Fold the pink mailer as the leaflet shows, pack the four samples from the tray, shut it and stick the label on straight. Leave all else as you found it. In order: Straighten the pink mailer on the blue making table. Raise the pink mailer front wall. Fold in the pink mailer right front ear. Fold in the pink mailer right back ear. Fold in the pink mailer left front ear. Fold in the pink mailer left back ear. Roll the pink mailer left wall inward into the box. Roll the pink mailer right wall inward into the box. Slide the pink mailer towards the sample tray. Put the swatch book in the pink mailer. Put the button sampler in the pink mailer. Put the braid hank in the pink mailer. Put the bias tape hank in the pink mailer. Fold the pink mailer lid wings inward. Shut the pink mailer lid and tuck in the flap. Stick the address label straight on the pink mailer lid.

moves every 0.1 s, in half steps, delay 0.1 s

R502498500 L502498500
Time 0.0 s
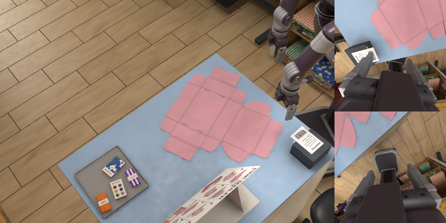C555 R598852566500600499477500597094e625732581 L595847487501600500477500597094e637735498

E492501
E471504
E441509
E408514
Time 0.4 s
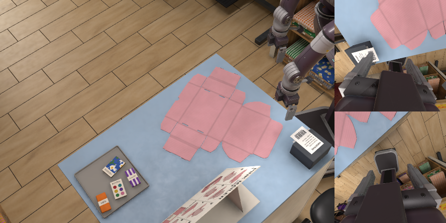C555 R598852566500600499477500597094e625732581 L595847487501600500477500597094e637735498

E380519
E360522
E350523
E350523
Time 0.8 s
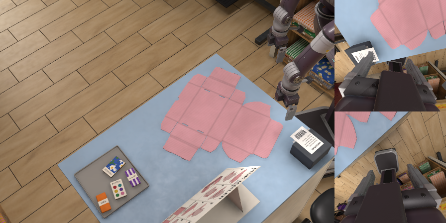C555 R598852566500600499477500597094e625732581 L595847487501600500477500597094e637735498

E361521
E382518
E412513
E447508
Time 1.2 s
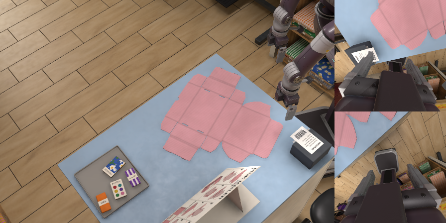C555 R598852566500600499477500597094e625732581 L595847487501600500477500597094e637735498

hold
hold
hold
hold
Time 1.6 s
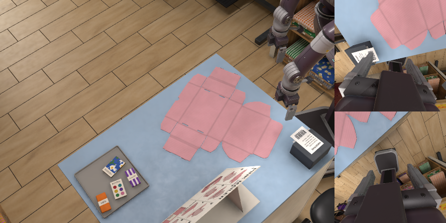C555 R598852566500600499477500597094e625732581 L595847487501600500477500597094e637735498

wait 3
E513501
E537503
E569507
E601510
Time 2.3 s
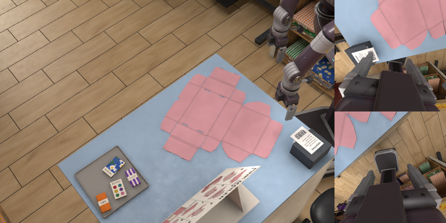C555 R598852566500600499477500597094e625732581 L595847487501600500477500597094e637735498

E627512
E645513
E652514
E649514
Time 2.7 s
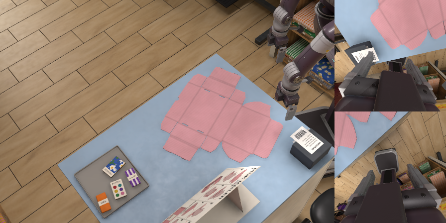C555 R598852566500600499477500597094e625732581 L595847487501600500477500597094e637735498

E634513
E611510
E579507
hold
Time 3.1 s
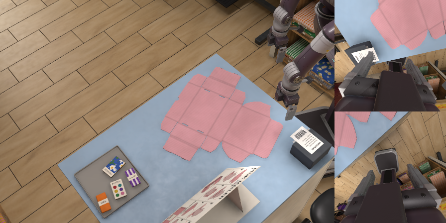C555 R598852566500600499477500597094e625732581 L595847487501600500477500597094e637735498

hold
hold
hold
hold
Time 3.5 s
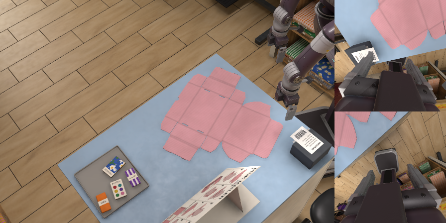C555 R598852566500600499477500597094e625732581 L595847487501600500477500597094e637735498

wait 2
B500499500
B501495503
B503488507
B505479511
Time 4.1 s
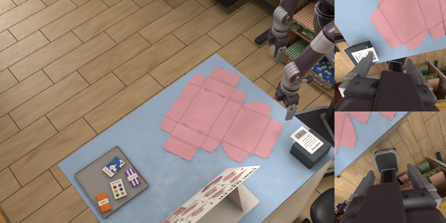C555 R598852566500600500476500597094e624732582 L595847487501600500477500597094e637735498

B506471514
B508464518
B510458522
B511452525
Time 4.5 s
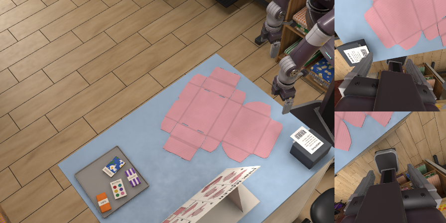C555 R591852575500600499472500596094e618732590 L592847496501600500472500596094e634735507

B512446528
B514442531
L501498504 B515437533
B516434534
